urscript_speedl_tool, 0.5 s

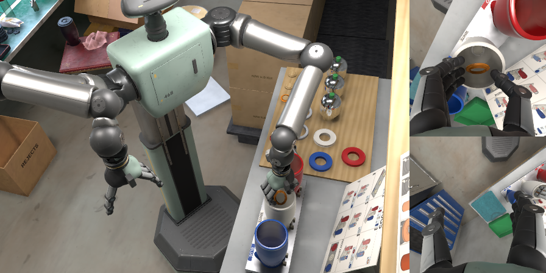R -313 933 601, -1 100 1, 78 0 62, 126, tips 0 -75 145, 23 74 147, 0 74 147, -23 74 147. L 110 1290 787, 0 100 0, 95 0 30, 49, tips 0 34 145, 23 -32 147, 0 -33 147, -23 -32 147. Base. Camera 2300, -10 76 64, 99 12 0

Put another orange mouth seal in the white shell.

speedl(in_tool([0.000, 0.000, 0.000, 0.00, 0.00, 0.00]), a=5) # right
rq_move(0) # right
set_thumb([0.000, 0.000, 0.000]) # right
set_index([0.000, 0.000, 0.000]) # right
set_middle([0.000, 0.000, 0.000]) # right
set_ring([0.000, 0.000, 0.000]) # right
speedl(in_tool([0.000, 0.000, 0.000, 0.00, 0.00, 0.00]), a=5) # left
rq_move(138) # left
set_thumb([0.000, 0.003, 0.000]) # left
set_index([0.000, 0.000, 0.000]) # left
set_middle([0.000, -0.003, 0.000]) # left
set_ring([0.000, 0.000, 0.000]) # left
set_base([0.000, 0.000, 0.000])
